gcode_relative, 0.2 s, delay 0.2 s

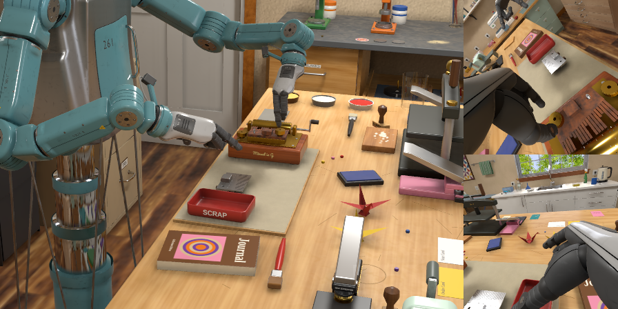R 438 -250 182, 15 74 -65, 99 -16 5, 72, tips 15 -12 123, 16 106 124, 6 44 75. L 513 138 120, 0 0 -100, 0 100 0, 20, tips 15 -23 124, 15 -71 125, 7 -43 74. Base. Camera 843 -1717 755, -22 90 -36, 97 25 2

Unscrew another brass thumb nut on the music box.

T1 G91 G1 X0.0 Y0.0 Z0.0 A0.0 B0.0 C0.0 S71.5
T2 G91 G1 X0.0 Y-0.1 Z-14.4 A-0.5 B0.2 C0.5 S20.8
T2 M100 (thumb) -0.1 1.2 1.0
